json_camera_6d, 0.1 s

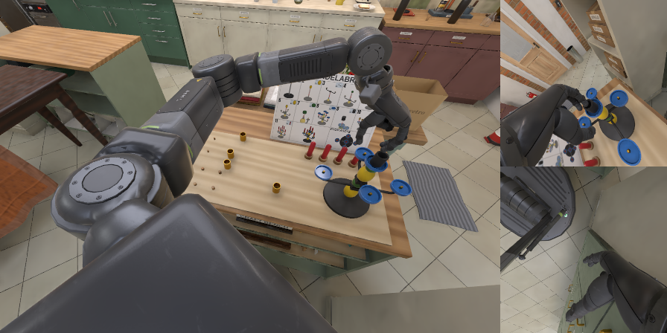R 247 626 429, -47 88 -5, 42 28 87, 96, tips 15 -12 123, 24 105 124, 6 106 125, -10 40 66, -21 39 60. L 315 -61 473, 2 60 80, -94 -27 22, 43, tips 16 -17 124, 24 -75 125, 5 -75 125, -10 -41 60, -22 -40 55. Base. Head 44 53. Camera 1454, 0 -60 -80
{"right": {"position": [0.247, 0.626, 0.429], "rotation": [-0.776, -0.387, 0.498, 0.419, 0.275, 0.865], "gripper": 0.096, "thumb": [0.015, -0.012, 0.123], "index": [0.024, 0.105, 0.124], "middle": [0.006, 0.106, 0.125], "ring": [-0.010, 0.040, 0.066], "little": [-0.021, 0.039, 0.060]}, "left": {"position": [0.315, -0.061, 0.473], "rotation": [-0.350, 0.754, -0.556, -0.937, -0.270, 0.223], "gripper": 0.043, "thumb": [0.016, -0.017, 0.124], "index": [0.024, -0.075, 0.125], "middle": [0.005, -0.075, 0.125], "ring": [-0.010, -0.041, 0.060], "little": [-0.022, -0.040, 0.055]}, "base": [0.000, 0.000, 0.000], "head": [0.767, 0.928]}

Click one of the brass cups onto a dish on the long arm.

{"right": {"position": [0.246, 0.626, 0.429], "rotation": [-0.776, -0.387, 0.498, 0.419, 0.275, 0.866], "gripper": 0.096, "thumb": [0.015, -0.012, 0.123], "index": [0.023, 0.106, 0.124], "middle": [0.006, 0.106, 0.125], "ring": [-0.010, 0.040, 0.066], "little": [-0.022, 0.039, 0.061]}, "left": {"position": [0.262, -0.073, 0.496], "rotation": [-0.343, 0.749, -0.567, -0.939, -0.268, 0.215], "gripper": 0.040, "thumb": [0.016, -0.019, 0.124], "index": [0.024, -0.075, 0.125], "middle": [0.006, -0.074, 0.125], "ring": [-0.010, -0.039, 0.064], "little": [-0.021, -0.039, 0.058]}, "base": [0.000, 0.000, 0.001], "head": [0.766, 0.928]}
